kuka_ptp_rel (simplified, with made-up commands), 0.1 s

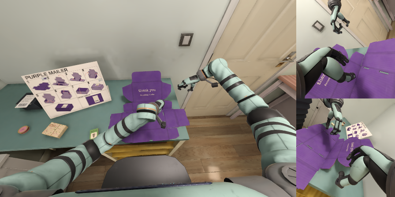R joints 44 50 -26 76 130 -99 -34, 507 -253 177, 0 13 -99, 11 98 13, 25, tips 13 13 90, 13 66 92, 5 36 63. L joints 32 6 -49 111 29 -95 62, 397 -90 141, 21 -11 -97, -82 52 -23, 33, tips 13 -16 104, 18 -62 105, 3 -62 105. Torso joints 349. Base. Head -3 49. Camera 87 -8 625, 63 -3 -77, -5 -100 0

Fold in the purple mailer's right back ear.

R: PTP_REL {A1 -0.94, A2 -1.05, A3 -0.10, A4 -1.27, A5 -1.98, A6 1.68, A7 -0.50}
R: GRIP(25.4)
L: PTP_REL {A1 1.12, A2 3.44, A3 -0.21, A4 -1.21, A5 4.04, A6 4.23, A7 -4.30}
L: GRIP(54.5)
L: SET_thumb({thumb_x 0.0, thumb_y 1.8, thumb_z 0.0})
L: SET_index({index_x 0.0, index_y -1.8, index_z 0.0})
L: SET_middle({middle_x 0.0, middle_y -1.7, middle_z 0.0})
